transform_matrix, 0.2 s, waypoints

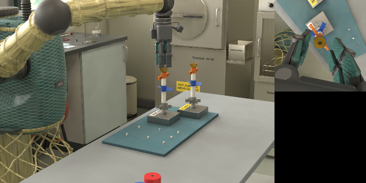R 688 12 260, 1 1 -100, 54 -84 0, 46. Camera 1336 -1635 627, -41 87 -27, 91 42 -1
matrix: 0.844 0.536 0.011 0.688 0.536 -0.844 0.007 0.012 0.013 0.000 -1.000 0.260; gripper: 0.046

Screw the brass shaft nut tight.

matrix: 0.800 0.589 0.110 0.681 0.591 -0.806 0.019 0.010 0.099 0.050 -0.994 0.283; gripper: 0.050
